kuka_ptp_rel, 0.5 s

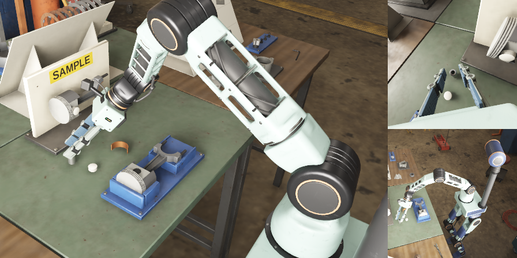R joints -6 51 -30 98 91 51 57, 664 -24 60, 49 42 -76, 65 -76 -1, 40. Torso joints 401. Base. Camera -18 589 788, 38 -71 -59, -85 -52 9

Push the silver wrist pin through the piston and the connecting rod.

PTP_REL {A1 0.01, A2 0.24, A3 0.10, A4 -0.29, A5 0.03, A6 -0.05, A7 0.10}
GRIP(0.4)
